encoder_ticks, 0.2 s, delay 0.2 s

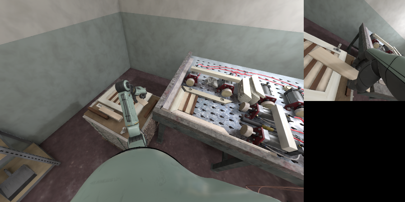R joints -3 28 104 -33 -109 43, 663 -63 887, 0 0 -100, 54 -84 -1, 44, tips 20 25 149, 31 88 150, 8 88 150, -14 52 67. Torso joints 544. Base. Head -15 50. Camera 105 -20 1520, 62 -17 -77, -26 -97 0
2011,2364,3235,1668,811,2538,44,20,25,149,31,88,150,8,88,150,-14,52,67,544,0,0,2048,1877,2618

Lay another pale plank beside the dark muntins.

2134,2378,3247,1650,784,2538,29,21,37,147,30,81,149,7,82,148,-14,51,67,544,0,0,2048,1877,2618
